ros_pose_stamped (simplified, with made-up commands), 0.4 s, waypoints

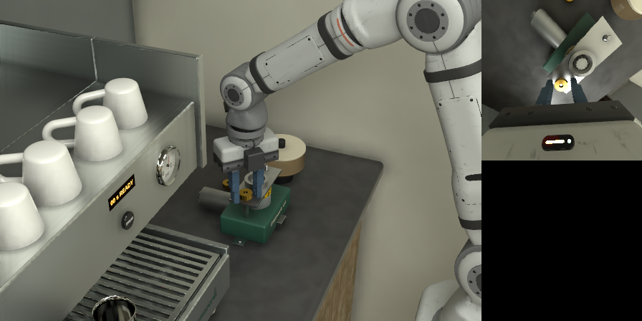R 517 -96 99, 0 0 -100, -70 -72 0, 35. Base. Camera 121 906 864, 32 -78 -54, -93 -37 0
pose: {position: {x: 0.5166, y: -0.0955, z: 0.0988}, orientation: {x: 0.926, y: -0.377, z: 0.000, w: 0.002}}
gripper: {position: 0.0346}
base: {forward: 0.0000, left: 0.0000, turn_left: 0.000}

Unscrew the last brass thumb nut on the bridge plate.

pose: {position: {x: 0.5167, y: -0.0955, z: 0.0987}, orientation: {x: 0.647, y: -0.762, z: -0.001, w: 0.002}}
base: {forward: -0.0001, left: 0.0000, turn_left: 0.000}
